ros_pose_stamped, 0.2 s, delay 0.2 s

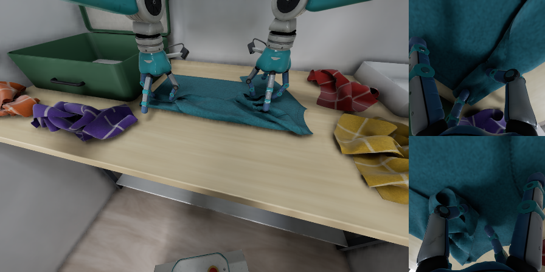R 535 -249 828, 0 0 -100, -39 -92 0, 46, tips 0 -30 123, 96 0 109, 0 29 123, -97 0 108. L 575 61 824, 1 1 -100, -37 -93 -1, 46, tips 0 30 123, 96 0 109, 0 -30 123, -96 0 109. Base. Head -8 45. Camera 157 -11 1054, 70 -10 -71, -14 -99 0
right_pose: {position: {x: 0.5353, y: -0.2485, z: 0.8280}, orientation: {x: 0.980, y: -0.197, z: 0.000, w: 0.001}}
right_gripper: {position: 0.0460}
right_thumb: {thumb_x: 0.0000, thumb_y: -0.0299, thumb_z: 0.1231}
right_index: {index_x: 0.0960, index_y: 0.0000, index_z: 0.1088}
right_middle: {middle_x: 0.0000, middle_y: 0.0294, middle_z: 0.1232}
right_ring: {ring_x: -0.0968, ring_y: 0.0000, ring_z: 0.1080}
left_pose: {position: {x: 0.5755, y: 0.0609, z: 0.8237}, orientation: {x: -0.982, y: 0.190, z: -0.003, w: 0.005}}
left_gripper: {position: 0.0463}
left_thumb: {thumb_x: 0.0000, thumb_y: 0.0299, thumb_z: 0.1230}
left_index: {index_x: 0.0959, index_y: 0.0000, index_z: 0.1088}
left_middle: {middle_x: 0.0000, middle_y: -0.0298, middle_z: 0.1229}
left_ring: {ring_x: -0.0958, ring_y: 0.0000, ring_z: 0.1085}
base: {forward: 0.0000, left: 0.0000, turn_left: 0.000}
head: {pan: -0.141, tilt: 0.786}

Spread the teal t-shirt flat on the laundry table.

right_pose: {position: {x: 0.5384, y: -0.2499, z: 0.8449}, orientation: {x: 0.980, y: -0.197, z: 0.000, w: 0.001}}
right_gripper: {position: 0.0461}
right_thumb: {thumb_x: 0.0000, thumb_y: -0.0297, thumb_z: 0.1231}
right_index: {index_x: 0.0962, index_y: 0.0000, index_z: 0.1087}
right_middle: {middle_x: 0.0000, middle_y: 0.0301, middle_z: 0.1235}
right_ring: {ring_x: -0.0968, ring_y: 0.0000, ring_z: 0.1081}
left_pose: {position: {x: 0.5779, y: 0.0597, z: 0.8407}, orientation: {x: -0.982, y: 0.190, z: -0.003, w: 0.005}}
left_gripper: {position: 0.0473}
left_thumb: {thumb_x: 0.0000, thumb_y: 0.0303, thumb_z: 0.1231}
left_middle: {middle_x: 0.0000, middle_y: -0.0301, middle_z: 0.1229}
left_ring: {ring_x: -0.0960, ring_y: 0.0000, ring_z: 0.1083}
